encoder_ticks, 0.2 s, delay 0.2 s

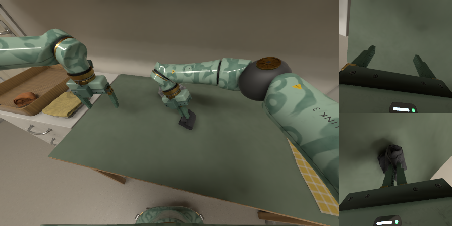R joints 106 -1 -110 64 -127 133 41, 516 -72 850, -24 -46 -85, -39 -76 53, 8. L joints 127 51 -116 104 -105 95 -159, 515 274 920, -1 -1 -100, 3 -100 1, 100. Torso joints 225. Base. Head 0 50. Camera 194 0 1253, 64 0 -77, 0 -100 0
3249,2038,799,2775,598,3558,2515,8,3488,2630,725,3227,852,3125,236,100,225,0,0,2048,2048,2618

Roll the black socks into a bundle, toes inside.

3227,1974,764,2664,604,3573,2475,8,3488,2629,725,3227,852,3125,237,100,225,0,0,2048,2048,2618
